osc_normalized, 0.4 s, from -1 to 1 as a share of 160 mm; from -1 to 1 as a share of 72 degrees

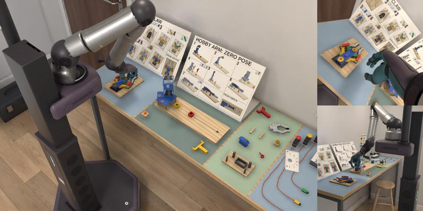R 372 20 119, 0 0 -100, 97 26 0, 24, tips 14 27 124, 23 66 125, 6 66 125, -10 40 66, -21 39 59. Base. Camera -446 -994 1248, 50 49 -72, 67 -74 -3

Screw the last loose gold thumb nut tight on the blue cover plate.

done
